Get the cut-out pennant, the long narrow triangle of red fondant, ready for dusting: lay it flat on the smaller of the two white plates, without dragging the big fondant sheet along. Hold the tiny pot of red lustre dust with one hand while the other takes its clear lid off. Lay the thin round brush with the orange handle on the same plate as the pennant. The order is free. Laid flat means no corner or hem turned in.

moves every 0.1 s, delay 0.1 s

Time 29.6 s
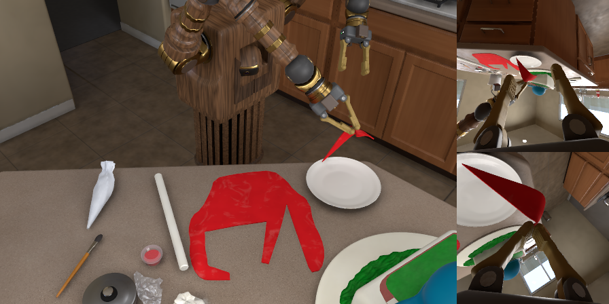C541 R583677468571565473570432522001e482597504 L594670537491568427595527513064e596601650

R507522465505498490500
R504521466505498490500
R500521467505498491500
R497522469504498492500
R494522472504498494500
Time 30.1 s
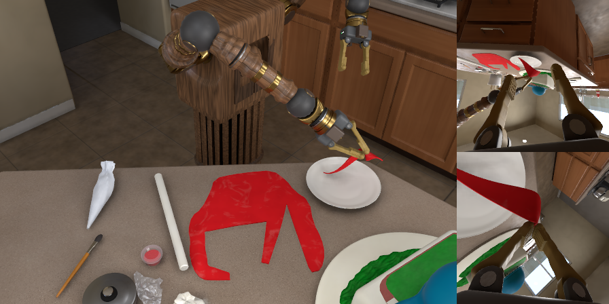C541 R587685456579558479561423519001e478612487 L594670537491568427595527513064e596601650

R491522475503498495500
R488522479503498495500
R486522482503498496500
R484522485503498497500
R483520487502498497500
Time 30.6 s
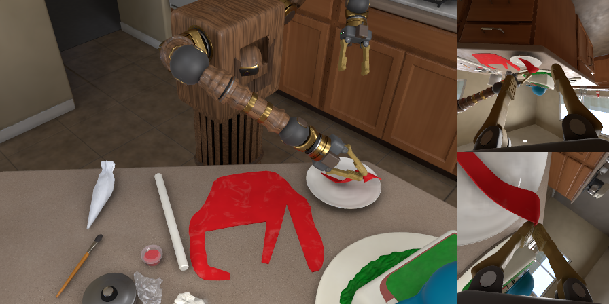C541 R584694446584553485555418517001e471628477 L594670537491568427595527513064e596601650

R483519490502498498500
R482518491
R482517493501499499500
R483515494501499499500
R487510496
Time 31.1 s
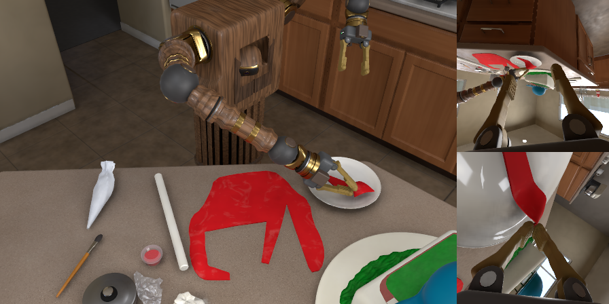C541 R578702441585551488552416517001e465637473 L594670537491568427595527513064e596601650

hold
hold
R498500501
hold
hold
hold
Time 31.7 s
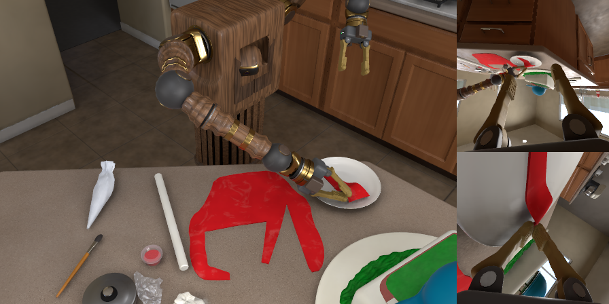C541 R576704440586550489552416516001e463640472 L594670537491568427595527513064e596601650

hold
hold
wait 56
R499502500
R499505498500500500514
hold
